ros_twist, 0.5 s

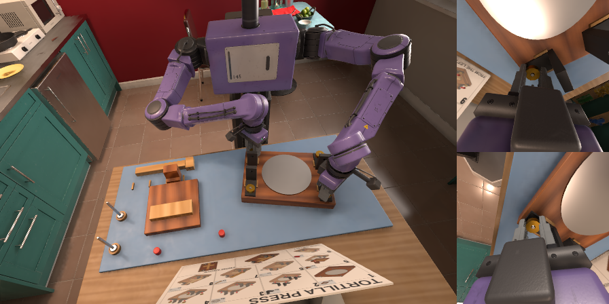R 403 -12 69, 0 0 -100, 75 67 0, 27. L 590 208 70, 0 0 -100, -67 75 0, 28. Base. Camera 950 -42 709, -65 -8 -76, -1 100 -9

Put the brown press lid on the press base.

right_twist: {linear: {x: 0.000, y: 0.000, z: -0.001}, angular: {x: 0.00, y: 0.00, z: -0.01}}
right_gripper: {position: 0.038}
left_twist: {linear: {x: 0.000, y: 0.000, z: 0.000}, angular: {x: 0.00, y: 0.00, z: 0.00}}
left_gripper: {position: 0.043}
cmd_vel: {linear: {x: 0.000, y: 0.000}, angular: {z: 0.000}}
